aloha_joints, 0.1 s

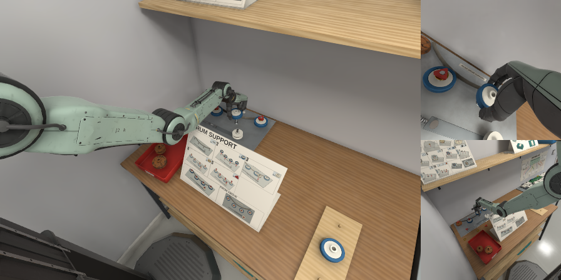R joints -6 38 44 -8 -46 13, 815 80 88, 0 0 -100, 100 -5 0, 67, tips 19 11 149, 31 97 150, 8 97 150, -13 51 68. Torso joints 821. Base. Camera 123 -403 855, 45 47 -76, 62 -77 -10
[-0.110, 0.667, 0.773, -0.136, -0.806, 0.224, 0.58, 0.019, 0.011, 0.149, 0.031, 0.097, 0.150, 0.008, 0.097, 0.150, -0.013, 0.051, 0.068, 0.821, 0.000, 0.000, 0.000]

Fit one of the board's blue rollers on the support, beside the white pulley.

[-0.110, 0.666, 0.773, -0.136, -0.805, 0.225, 0.45, 0.020, 0.027, 0.148, 0.030, 0.089, 0.150, 0.008, 0.089, 0.149, -0.013, 0.051, 0.068, 0.821, 0.000, 0.000, 0.000]
